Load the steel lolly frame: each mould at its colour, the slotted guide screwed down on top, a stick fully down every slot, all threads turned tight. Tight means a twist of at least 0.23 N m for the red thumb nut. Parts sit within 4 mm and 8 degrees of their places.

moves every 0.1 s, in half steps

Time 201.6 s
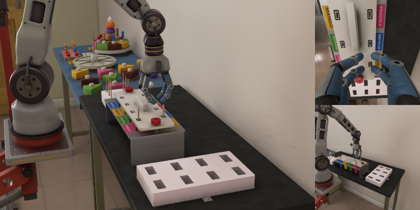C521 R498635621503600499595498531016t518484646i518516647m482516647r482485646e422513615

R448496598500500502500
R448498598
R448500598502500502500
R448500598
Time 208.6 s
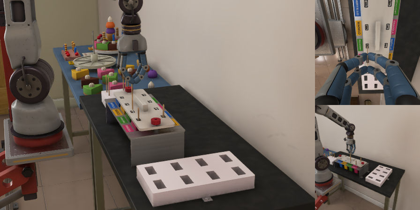C521 R479618620500600500595500531000t518495646i518506646m482504645r482495645e395510613

hold
hold
R498506502498500498500
R496514501497500495500
R498520502
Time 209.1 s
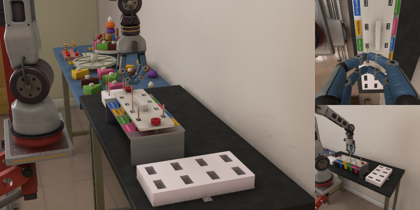C521 R478619620501600499595499531000t518495646i518506646m482504645r482495645e395510613

R500522500
R500524500
R498532500
R500550500
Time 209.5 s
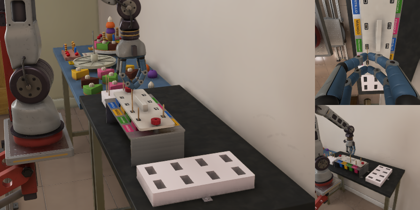C521 R478623620502600499595498531000t518495645i518506646m482504645r482495645e397510613

R500564500
R500570500
R498568500
R498556500
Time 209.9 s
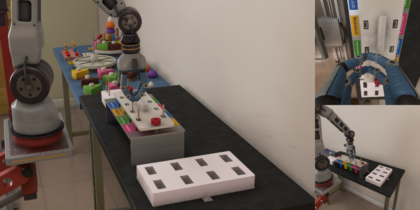C521 R478635620502600499595499531000t518495645i518506646m482504645r482495645e405510614

R498540500
R498524500
hold
hold
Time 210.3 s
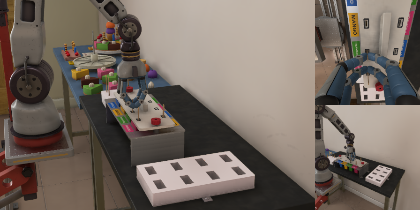C521 R478639620502600499595499531000t518495645i518506646m482504645r482495645e409511615

hold
R500506500t500511494i500482491m500483491r500517491
R500504500t500499500i500499500m500499500r500501500
Ri500501500m500501500r500499500
hold
R500502498t500500499m500500499r500500499
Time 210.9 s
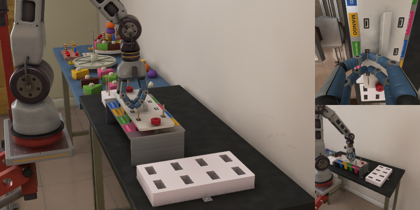C521 R478640620502600499595499531000t518493646i518509646m482507646r482493646e409511615

Rt500499500i500500499m500500499r500500499
Rt500495500i500504500m500504500r500496500
Rt500491501i500508500m500508501r500493501
Rm500508501r500493501
Rt500496501i500504501
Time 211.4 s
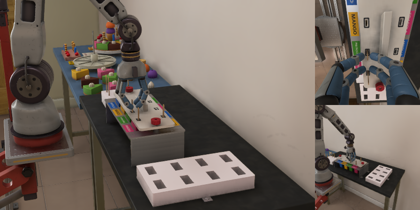C521 R478640620502600499595499531014t518485646i518515646m482513646r482487646e409511615

R500498502
R499488508
R499476520m500501500r500499500
R495474548
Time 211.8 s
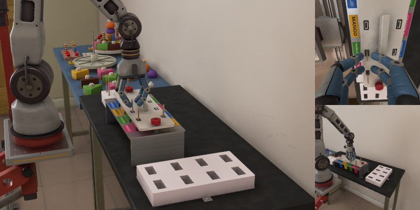C521 R478637622502600499595499531016t518484647i518516647m482515646r482485646e407510615

R492480576
R488490599
R491496610502500502500
R490500614
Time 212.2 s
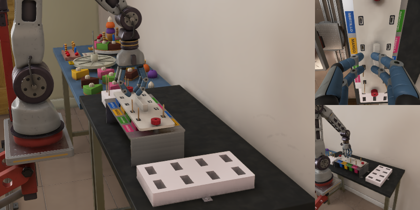C521 R476634640502600498595499531016t518484647i518516647m482516646r482484646e407510617

R489500613
R488500615
R488500615
R488500615
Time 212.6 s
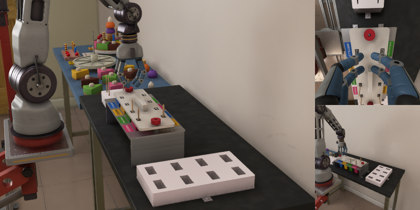C521 R474634664501600498595500531016t518484647i518516647m482516646r482484646e412511623

R489500613504500501500
R490502614
R489502613
R488506615502500502500
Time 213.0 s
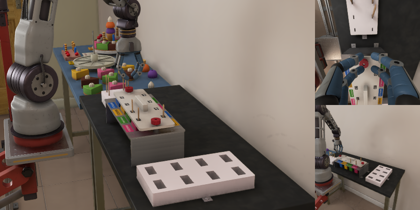C521 R471635687501600499595499531016t518484647i518516647m482516646r482484646e418514634

R489508613
R492518606
R491526592
R494530562
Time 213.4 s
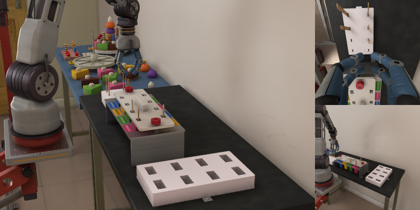C521 R469638709500600499595500531016t518484647i518516647m482516646r482484646e423519648

R497528534
R498518512
hold
hold
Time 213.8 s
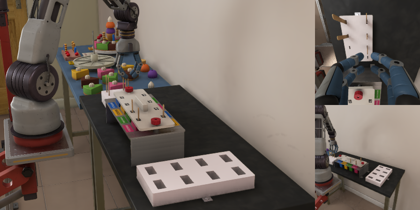C521 R468642713500600499595500531016t518484647i518516647m482516646r482484646e425521652

hold
R502508502t500501500i500499500m500499500r500501500
R501516504
R501526504
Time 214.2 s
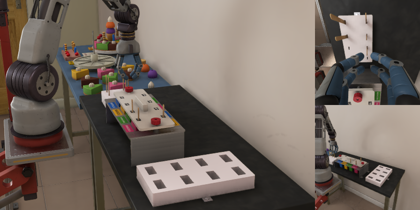C521 R469644714500600500595500531014t518485647i518515647m482515646r482485646e426521653

R500528502
R500528500
R500522500
R500514500
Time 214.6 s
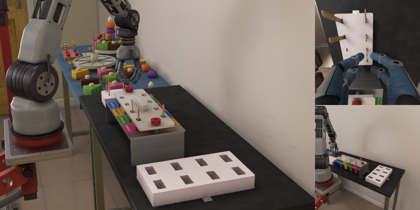C521 R469649714500600500595500531014t518485647i518515647m482515646r482485646e428523655

hold
hold
Rt500502500i500498500m500499500r500501500
Rt500505500i500494500m500495500r500504500
Rt500505500
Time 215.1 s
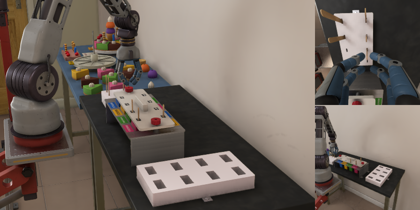C521 R469649714500600500595500531008t518488647i518512647m482513647r482487646e428523656

Rt500505500i500494500m500495500r500504500
Rt500505500i500494500m500495500r500504500
Rt500505500i500494500m500495500r500504500
Rt500501500i500499499m500495500r500504500
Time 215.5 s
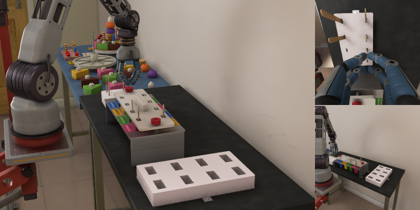C521 R469649714500600500595500531000t518493647i518508648m482507647r482491646e428523656

Ri500499499m500496500r500504500
Rt500503499i500496499m500499500r500501500
Rt500512495i500483493m500487493r500513494
Rt500521489i500471483m500475484r500525485
R500498500t500526484i500463475m500467477r500532478
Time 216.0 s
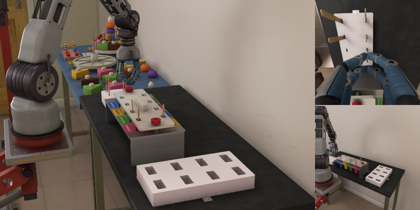C521 R469649714500600500595500531000t518494647i518506647m482504645r482494646e428523656

R500486500t500525485
R500468500m500469479r500531480
R500442500
R500420498
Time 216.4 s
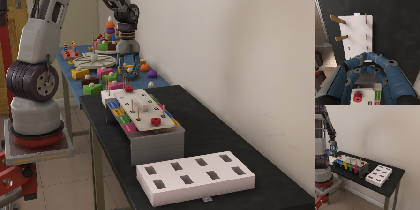C521 R469641714500600500595500531000t518495646i518506647m482504645r482494645e426521653

R501402496
R503396492
R507396479
R514404459
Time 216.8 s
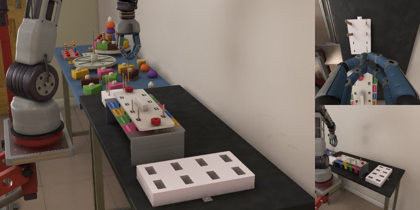C521 R470620711500600500595500531000t518495646i518506647m482504645r482494645e420517643

R521424434
R529448417
R533472404
R534490398
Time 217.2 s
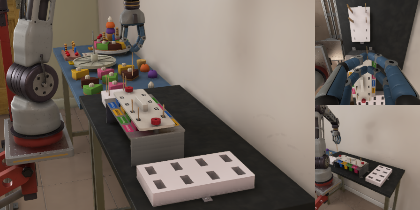C521 R476610693500600500595500531000t518495646i518506647m482504645r482494645e415513631

R534498396
R534500396
R536500396
R537500394
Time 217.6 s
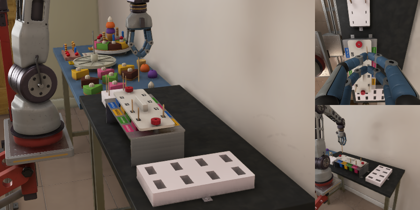C521 R483610672500600501595500531000t518495646i518506647m482504645r482494645e411511623

R536500396
R534500396
R534500396
R534500396
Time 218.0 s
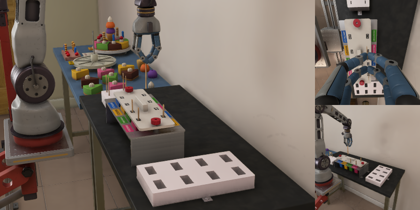C521 R490610650500600501595500531000t518495646i518506647m482504645r482494645e409511618

R536502396
R536504398
R530516411
R524530429
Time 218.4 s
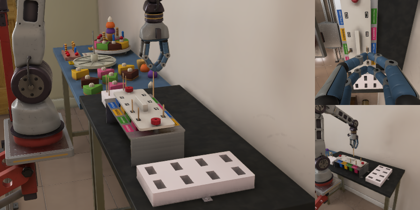C521 R497611633500600501595500531000t518495646i518506647m482504645r482494645e411511616

R516536456
R509532479
R503520494
hold
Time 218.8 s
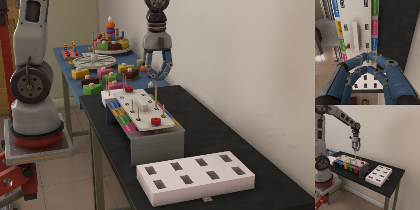C521 R499618626500600500595500531000t518495646i518506647m482504645r482494645e415511616

hold
hold
hold
R497506504502500498500
R497512506503500496500
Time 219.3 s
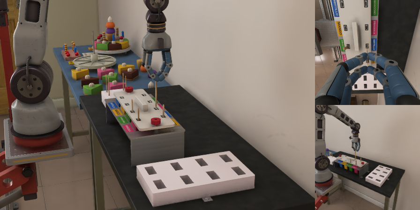C521 R499618627500600501595499531000t518495646i518506647m482504645r482494645e415511616

R497516506503500496500
R499518504
R500520500
R500522500
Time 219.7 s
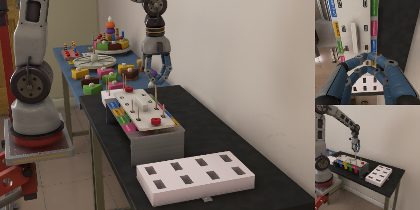C521 R498621628502600502595497531000t518495646i518506647m482504645r482494645e415511616

R500530500
R500540500
R498552498
R498560498
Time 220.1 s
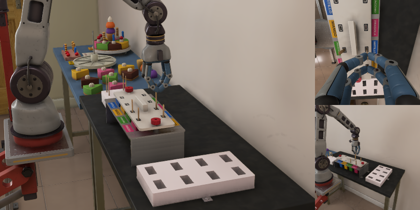C521 R498629627502600502595497531000t518495646i518506647m482504645r482494645e419512616

R500562500
R500560500
R500546500
R498534500
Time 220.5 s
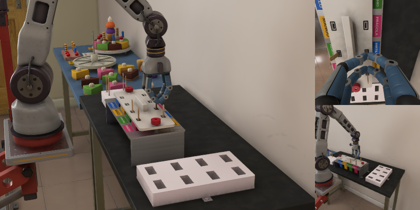C521 R498638627502600502595498531000t518495646i518506647m482504645r482494645e425514617

hold
R500512500
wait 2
R500504502t500520489i500469481m500473483r500527484
Rt500509496i500486493m500488494r500512494
Rt500499500i500499500m500500501r500500501
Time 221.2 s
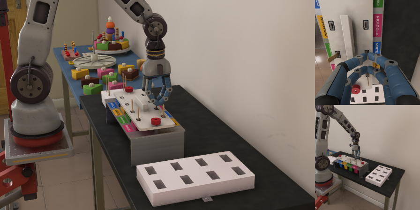C521 R498640627502600502595497531000t518494647i518507647m482505646r482494646e426514617

R500502500i500501500m500501500r500499500
hold
Rt500500499i500500499m500500499r500500499
R500500500t500498499i500501499m500501499r500499499
Rt500494500i500506500m500505500r500495500
Rt500490500i500510499m500508500r500492500
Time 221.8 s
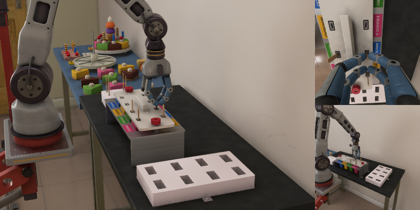C521 R498640627502600502595498531003t518491646i518510647m482507646r482491645e426514617

Rt500493501i500507500m500508501r500493501
Rt500497500r500496501
R495492507i500501500
R489482519i500499500
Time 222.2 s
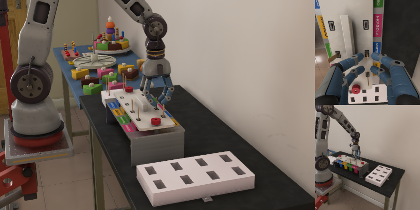C521 R498639628502600502595498530017t518484647i518517647m482515646r482484646e426514617

R476476541m500501500
R465480566
R452486586
R447492596
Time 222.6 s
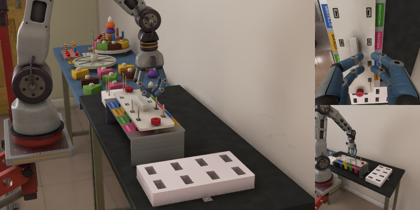C521 R491635640502600501595498531016t518484646i518516647m482516646r482484647e419512619

R444494597
R446498600
R446500600502500502500
R446500600
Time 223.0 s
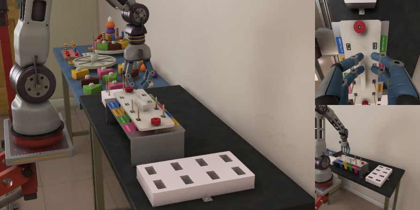C521 R480635660502600501595498531016t518484646i518516647m482516646r482484647e415512623

R446500600
R446500600500500502500
R446500600
R446500602
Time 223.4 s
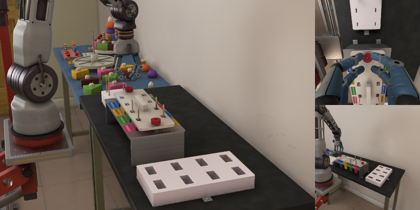C521 R469634680501600500595499531016t518484646i518516647m482516646r482484647e414512629

R444502599
R446502600502500502500
R446504600
R448508600
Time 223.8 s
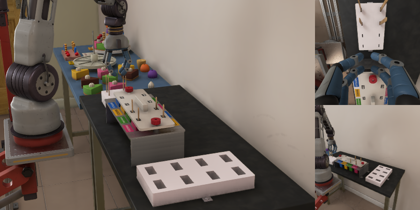C521 R458635701501600500595499530016t518484646i518516647m482516646r482484647e415514638

R449516592
R455526581
R470530556
R484530532
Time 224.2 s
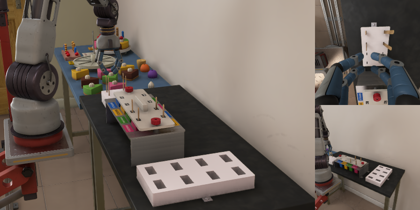C521 R448639717501600500595500531016t518484646i518516647m482516646r482484647e416518650

R494518511
hold
hold
hold
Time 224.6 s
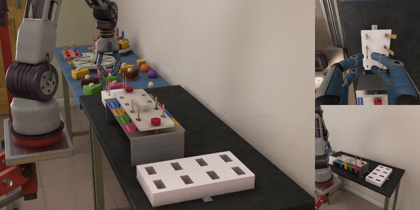C521 R448642719500600500595500530016t518484646i518516647m482516646r482484647e416519652

hold
R501508496t500502499i500498499m500498499r500503499
R501516494t500505498i500492497m500493497r500508497
R501526494t500501499i500498499m500498499r500502499
